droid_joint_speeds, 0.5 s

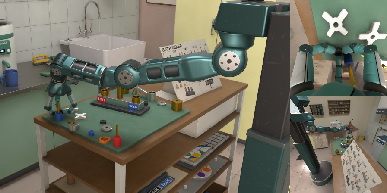R joints -29 68 31 -32 -73 -126, 670 266 22, 3 0 -100, -93 37 -2, 20, tips 0 -18 135, 16 9 136, -16 9 135. Torso joints 582. Base. Camera -417 900 568, 65 -68 -35, -71 -70 4

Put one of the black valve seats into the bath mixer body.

[0.00, 0.02, 0.02, 0.01, -0.03, -0.02, 0.96, 0.000, 0.000, 0.000, 0.000, 0.000, 0.000, 0.000, 0.000, 0.000, 0.079, 0.000, 0.000, 0.000]
